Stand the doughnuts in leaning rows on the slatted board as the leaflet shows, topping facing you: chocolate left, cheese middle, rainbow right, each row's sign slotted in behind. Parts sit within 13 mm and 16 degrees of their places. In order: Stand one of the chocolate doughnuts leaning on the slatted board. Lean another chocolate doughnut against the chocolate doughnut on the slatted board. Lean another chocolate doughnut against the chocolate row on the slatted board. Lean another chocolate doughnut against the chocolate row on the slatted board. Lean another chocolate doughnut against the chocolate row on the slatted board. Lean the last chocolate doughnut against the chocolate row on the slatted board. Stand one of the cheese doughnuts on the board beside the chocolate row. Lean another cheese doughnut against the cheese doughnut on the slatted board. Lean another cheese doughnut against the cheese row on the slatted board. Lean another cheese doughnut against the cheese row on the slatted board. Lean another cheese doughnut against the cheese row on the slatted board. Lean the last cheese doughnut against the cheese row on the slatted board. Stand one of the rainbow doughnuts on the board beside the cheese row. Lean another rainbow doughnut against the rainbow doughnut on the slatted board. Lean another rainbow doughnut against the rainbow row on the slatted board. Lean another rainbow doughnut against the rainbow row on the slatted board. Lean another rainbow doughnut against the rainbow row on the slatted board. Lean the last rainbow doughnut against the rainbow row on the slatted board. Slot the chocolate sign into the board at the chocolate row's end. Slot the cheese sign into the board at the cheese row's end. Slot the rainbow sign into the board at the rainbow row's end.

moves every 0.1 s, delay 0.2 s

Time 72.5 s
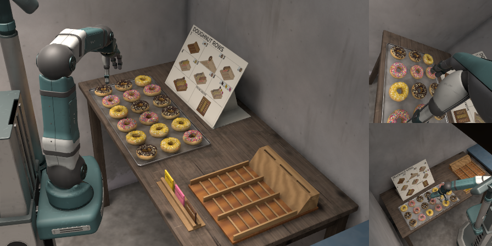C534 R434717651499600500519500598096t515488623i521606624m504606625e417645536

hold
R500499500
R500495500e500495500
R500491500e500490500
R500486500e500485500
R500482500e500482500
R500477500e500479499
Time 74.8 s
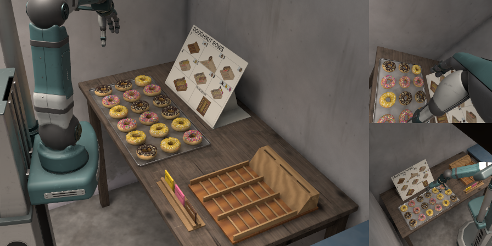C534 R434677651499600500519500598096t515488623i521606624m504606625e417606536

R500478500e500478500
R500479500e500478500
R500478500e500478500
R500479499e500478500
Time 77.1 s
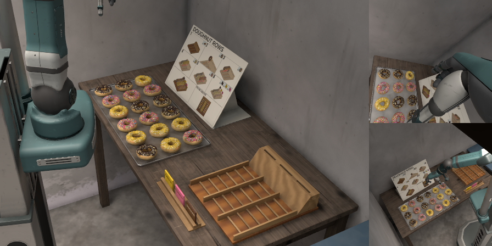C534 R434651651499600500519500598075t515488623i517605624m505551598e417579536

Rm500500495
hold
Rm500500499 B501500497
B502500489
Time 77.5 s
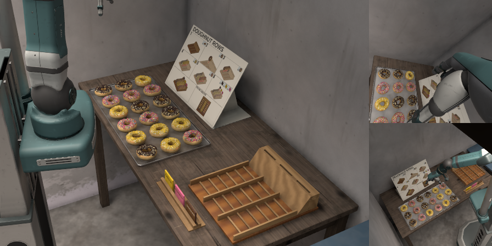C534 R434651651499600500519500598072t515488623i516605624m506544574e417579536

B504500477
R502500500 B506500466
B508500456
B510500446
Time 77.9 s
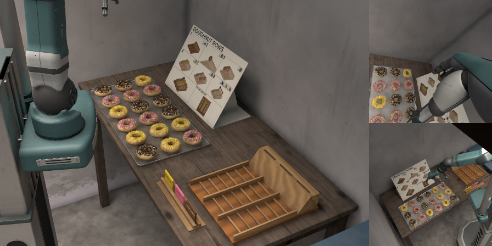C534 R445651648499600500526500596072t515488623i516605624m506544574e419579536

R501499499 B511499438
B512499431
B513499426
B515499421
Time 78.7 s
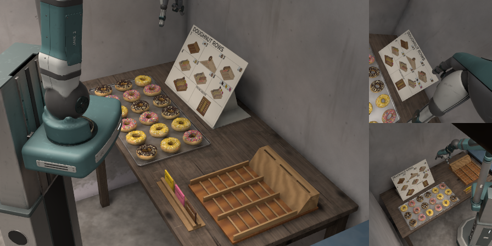C534 R503651618499600500564500577072t515488623i516605624m506544574e433579527

B515499421
B514499425
B512499431
B511499438
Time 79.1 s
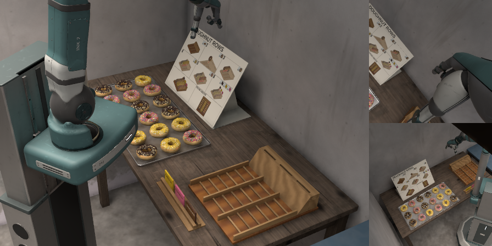C534 R528651593499600501579500561072t515488623i516605624m506544574e439579520

B510499448
R500500500 B508499456
R500500500 B506500466
B504500477
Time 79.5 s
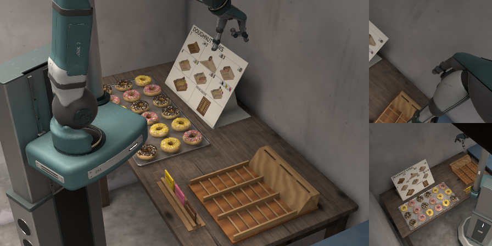C534 R539651576499600501587500550072t515488623i516605624m506544574e442579514

R499499501 B502500489
R499500501 B497500492
B486500484
R499500500 B471500469
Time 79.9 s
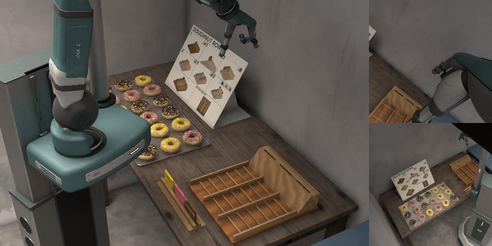C534 R542651570499600501589500545072t515488623i516605624m506544574e442579512

B457501453
R498499501 B447503440
B440504433
B437504432
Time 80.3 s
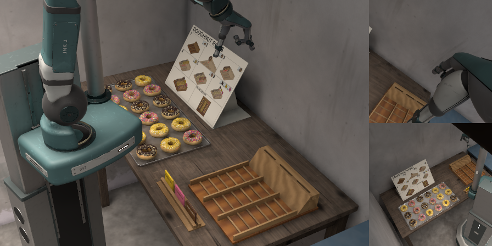C534 R535651565500600501595500532072t515488623i516605624m506544574e430579521

R500500500 B438504434
B443503438
B452502448
B463502460
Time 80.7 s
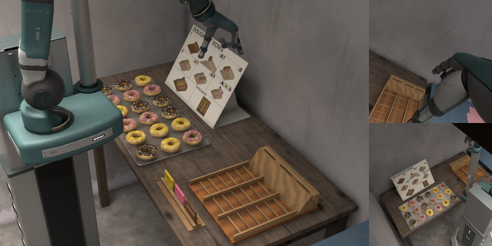C534 R525651562500600501599500514072t515488623i516605624m506544574e414579538

R501500499 B477501474
R501500499 B491500492
B498500508
R501501499 B499500520
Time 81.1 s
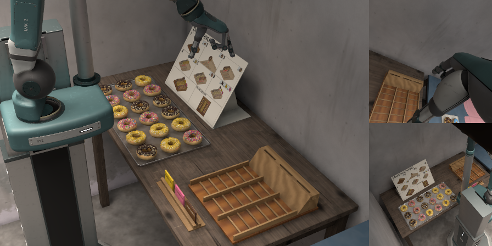C534 R522651561500600501600500508072t515488623i516605624m506544574e407579546

B498500531
B496500542
R500499501 B495500552
B494500560
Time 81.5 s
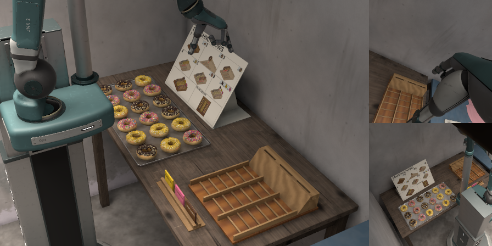C534 R521651572500600501599500516072t515488623i516605624m506544574e408579548

R499500501 B494500568
B493500574
B492500579
B492500582
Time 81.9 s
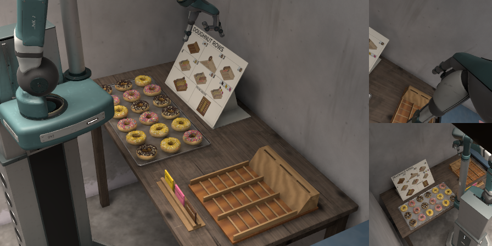C534 R515651599500600501594500534072t515488623i516605624m506544574e408579554

R499500501 B492500583
B492500583
B492500581
B492500576
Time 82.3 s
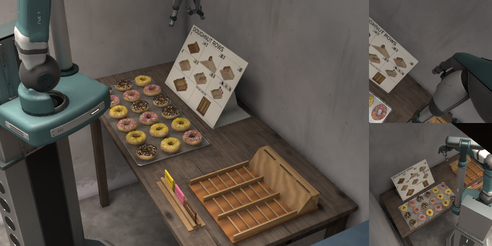C534 R500651630499600501583500555072t515488623i516605624m506544574e407579561

R500499500 B493500570
B494500563
B495500555
R500500499 B495500544
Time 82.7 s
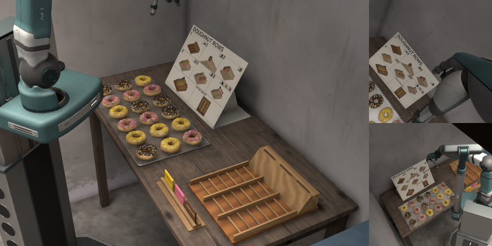C534 R479651655499600501569500573072t515488623i516605624m506544574e405579567

R500500499 B496500533
B498500521
R501500499
R502500499
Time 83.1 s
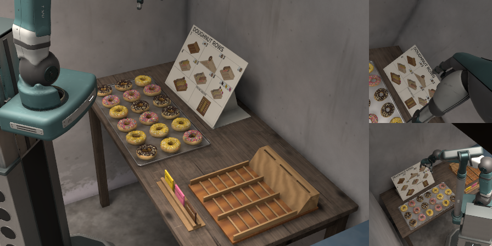C534 R470651664499600501562500578072t515488623i516605624m506544574e403579570

hold
hold
hold
hold
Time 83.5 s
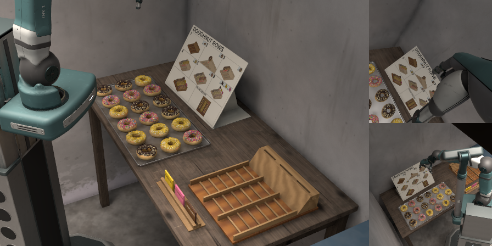C534 R471651663499600501562500578072t515488623i516605624m506544574e403579570

R505510497500501500500t500510501i499490501
R509521494499502501500t500512501i499489501
R514534491498504501500t500514501i500486501
R518542488498505501500t500512500i500487500
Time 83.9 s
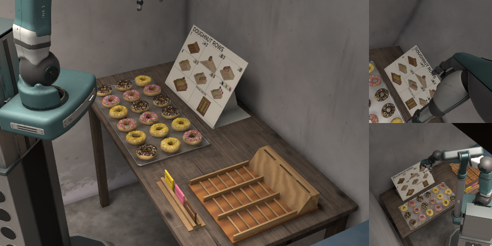C534 R473656662499600500564501577057t515498624i515595625m506544574e404579571

R519549484498505501500t500513500i500487500
R519550481498506501500t500513500i500488500
R518551478498506502500t500512500i500488500
R516550475498506502500t500510500i500493500
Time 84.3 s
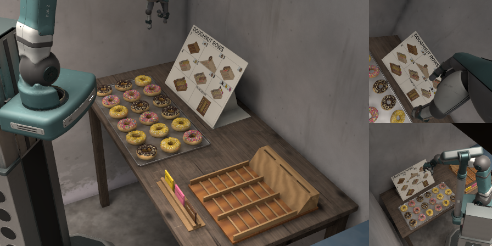C534 R480676655496600497570505572034t515513624i515580625m506544574e410581576

R513550473498506501500t500508500i500495500
R510549471498506501500t500502500i500497500
R507549469498506502500t500502500i500497500
R505548467498506502500t500505499i500493499
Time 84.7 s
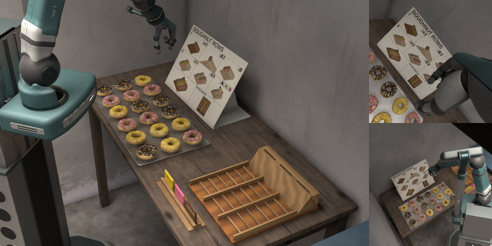C534 R485697644493600495575509565023t515521624i515573625m506544574e418584581

R502547465498506502500t500500499i500499500
R499546463498506502500t501507499i501493499m500500499
R495544462498506502500t500499500i500502500m500500501
R492543461498506502500t500499501m500500501
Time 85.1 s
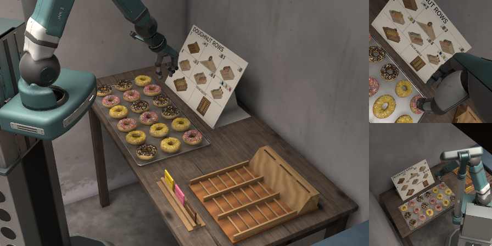C534 R485717630489599493581513558016t515525624i516568625m506544573e428588585

R489541460498507503500m500500501
R486539460498507503500
R484535461498506502500
R483531464498506502500
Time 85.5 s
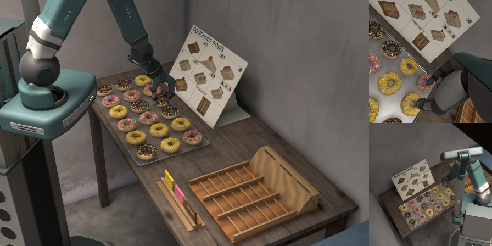C534 R480732616485598491585518550020t515522625i516571625m506544575e437593586

R485524471499505502500
R488517478499504501500
R494509487
hold
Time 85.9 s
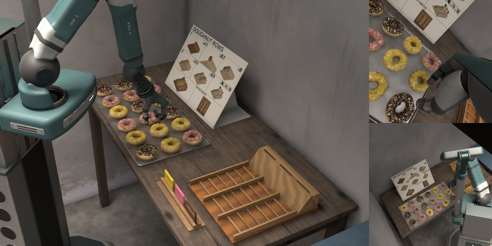C534 R473742605482598491588520544020t515522625i515571625m506544575e445598586

hold
hold
R500508500499497499500
R499516501498493498500
R499524503497490496500
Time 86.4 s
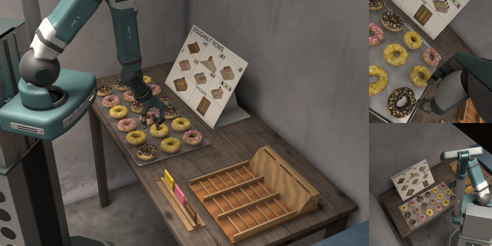C534 R473743603482598491588520544020t515522625i515571625m506544575e447600586

R499529504497488495500
R498533503497487494500
R498533503497487494500
R499532503497489495500
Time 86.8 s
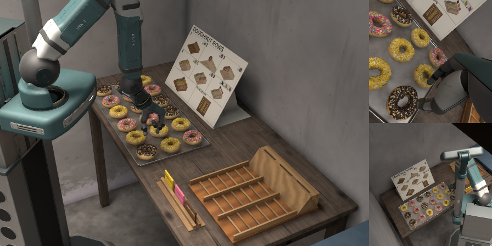C534 R473756604491598484580517558020t515522625i515571625m506544575e456611592

R499530502498492496500
R499525501
R499519500
R499510500
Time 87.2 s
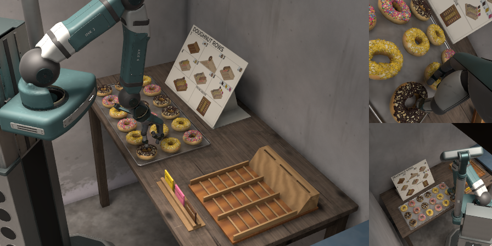C534 R473767605498598480574515566020t515522625i515571625m506544575e463624598

hold
R500500500
hold
Rt500506500i500497501
hold
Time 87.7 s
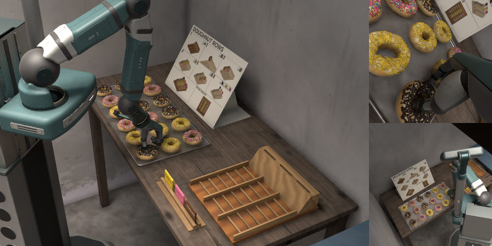C534 R473771605498598480574515566020t515523625i515571625m506544575e464627598

Rt500506500i500496500
Rt500505500i500493500
Rt500502499i500496499
Rt500506498i500493498m500500497
R500498500
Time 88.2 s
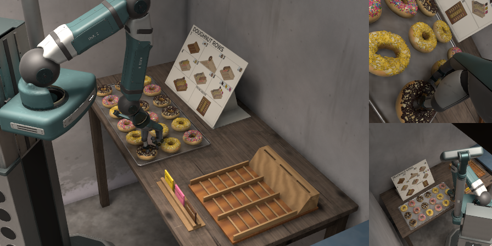C534 R473771605498598480574515566014t515527625i515568626m506544574e464627598

R501488500500500499500t501508498i501493498m500500497
R503476500501501499500i501493499m500500497
R511467496502505498500m500500497
R520465492504509497500m500500497
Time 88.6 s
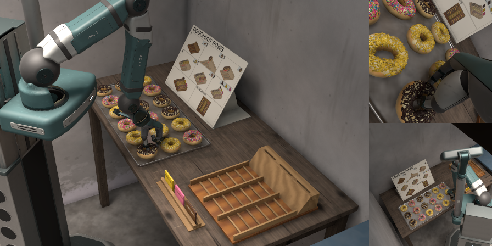C534 R473766605499598481574514566013t515528624i515567625m506544571e462622597

R528473489506513496500m500500497
R532484488507515495500t500508498i501493498m500500497
R533492487507514495500m500500497
R534494486507514495500
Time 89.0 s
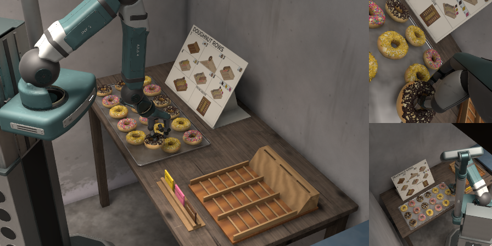C534 R484755602502599489585505553012t515528624i515567626m506544567e459613589

R534496485507514495500
R534497486507513494500
R533498486507512494500
R534497486508512493500
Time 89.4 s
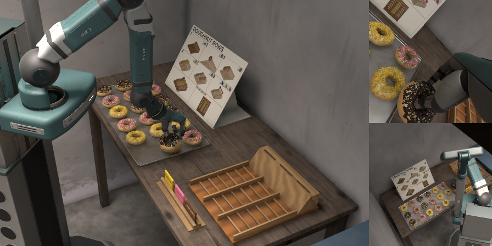C534 R500753596509600499594492533012t515528624i516566625m506544565e463614582

R535497485508512493500
R535498485508512493500
R536498485508512493500
R536497485509511493500
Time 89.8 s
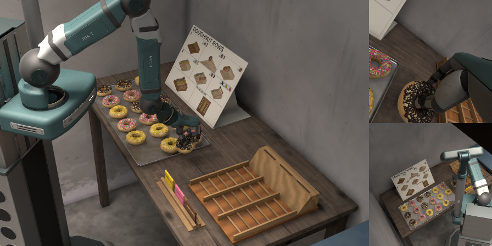C534 R514752591519598508597480515011t515529624i516566625m506544565e467618577

R537497485509511492500
R538497485509511492500
R539498484509510492500
R539498484509510492500
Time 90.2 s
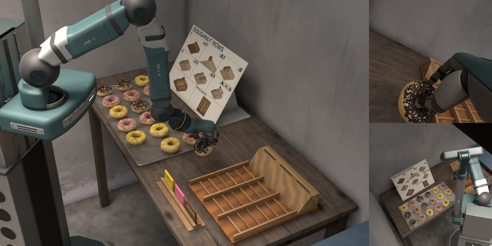C534 R531751586531594517595470496011t514529624i516566625m506544565e471623572

R539498483509509491500
R540497484510509491500t502507499m500501499
R541497484510509491500
R541497483510508491500
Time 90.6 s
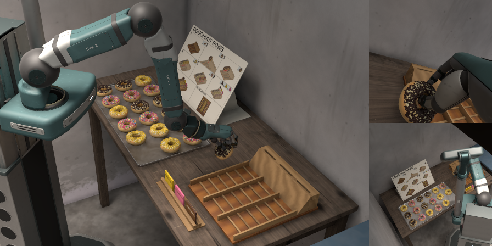C534 R546750581542587524590461481011t514529624i516566625m506544565e475631568

R541498483510508491500
R539498484510507491500
R532498487508505492500
R523499490505504494500
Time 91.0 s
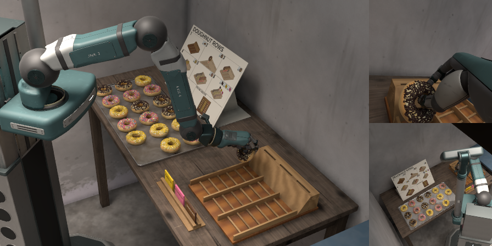C534 R563749575556577530582455465011t515529624i516566625m506545564e478640564

R513499494503502496500
hold
hold
hold
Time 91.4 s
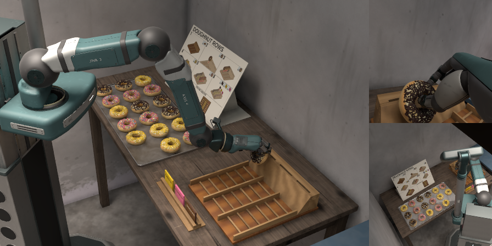C534 R570748572561572532578452460011t515529624i516566625m506545564e480645563

R501509500499500500500
R502518502498499499500
R501522502
R500520501
R499518500t501505499i500496500m500500501
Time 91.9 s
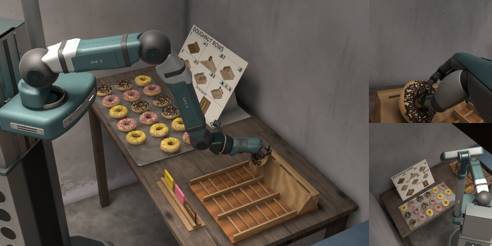C534 R570753573561572532578451462011t515529624i516566625m506545564e481650563

R498516500t501504499m500499502
R499510499m500499503
hold
Rm500500502
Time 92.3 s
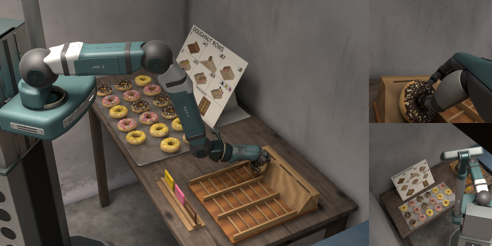C534 R570760573561572532578450462011t515529624i515566626m506544566e481657563

hold
Rt501503499i500497499
Rt500501500i500499500
Rt500499500i500501500m500500499
Rt500497500i500503500
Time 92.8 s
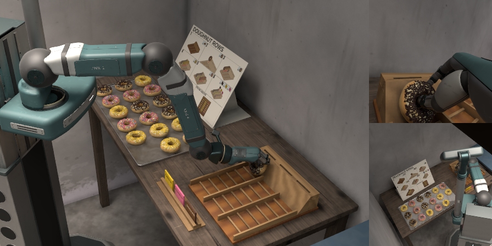C534 R570760573561572531578450462012t515528624i515566626m506544568e481657563

Rt500495500i500505500
Rt500494500i500505500m500500502
Rt500496500i500503500m500498504
Rm500500506
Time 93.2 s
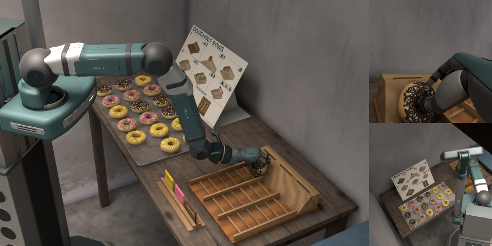C534 R570760573562572531578450462017t515525624i515570626m506544567e481657563

R498499500m500500505
R492494497i500499499
R485487494500501500500
R478478499499500501500
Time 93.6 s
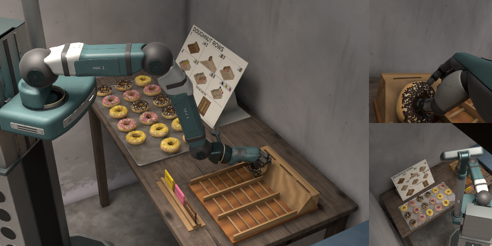C534 R570760573562572531578450462021t515522624i515572626m506543573e481655563

R474474510498498502500
R471480525497495504500
R468489537497492505500m500500501
R466496544496490505500
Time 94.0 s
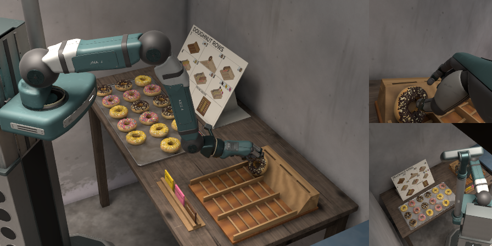C534 R558751575559575531580452465020t515522624i515571625m506543574e479642565

R466499545495489505500
R466501545495489505500
R466501545496489505500
R466501546496488505500
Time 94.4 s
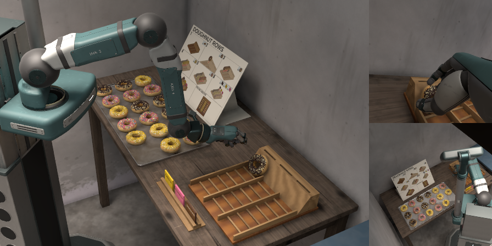C534 R544750593549581534587456480020t515522624i515571625m506543574e476635574

R466501546495488505500
R466501545495488505500
R466501545495487504500
R466500545495487504500
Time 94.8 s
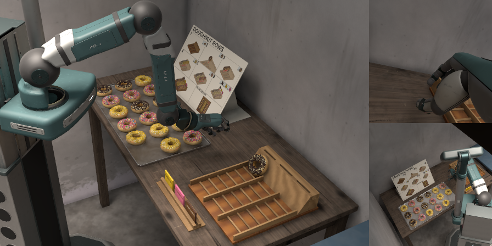C534 R531750608539585535592460496020t515522624i515571625m506543574e471630585

R465500545495487504500
R465500545495486504500
R465501545495486503500
R465501545495486503500
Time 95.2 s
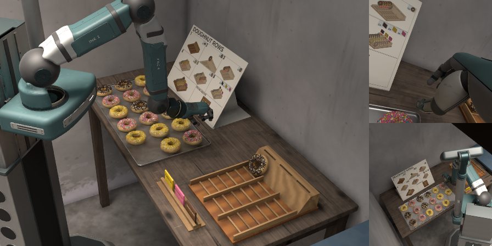C534 R517751626527590535593466516020t515522624i515571625m506543574e465627596

R466500545495486503500
R465500545494485503500
R465501545494485503500
R464501546494485503500
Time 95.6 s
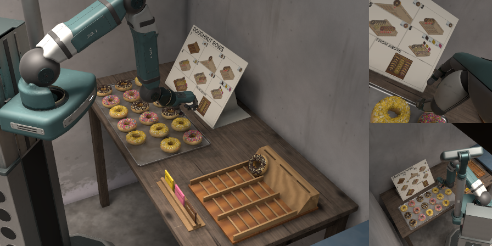C534 R501751646516594531588472539020t515522624i515571625m506543574e457624606

R464500546495486502500
R464500545495486502500
R464500545494486502500
R464501545494485502500
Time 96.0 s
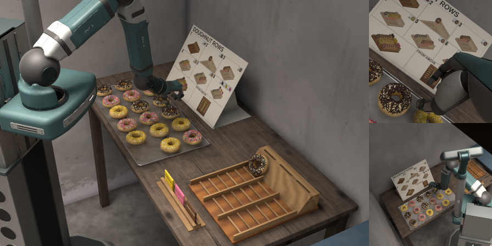C534 R487752664507596525578479558020t515522624i515571625m506543574e448622615

R464500545494486501500
R464500545494486501500
R464500545494486501500
R463501544495487501500
